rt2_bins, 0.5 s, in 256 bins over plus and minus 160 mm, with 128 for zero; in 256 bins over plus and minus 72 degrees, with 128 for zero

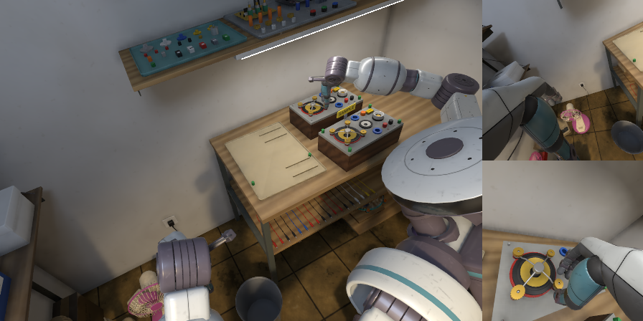R 760 -521 159, 0 0 -100, 58 -81 0, 32, tips 21 32 153, 34 84 155, 9 84 154. L 514 456 292, 0 0 -100, -100 0 0, 119, tips 21 14 152, 30 -130 154, 6 -130 154. Base. Camera 130 503 944, 59 -42 -69, -69 -71 -16

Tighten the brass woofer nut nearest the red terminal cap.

0 128 128 115 128 128 128 187 128 128 128 128 128 128 128 128 128 128 128 128 128 128 128 0 128 128 128 128 128 128 128 128 128 128 128 128
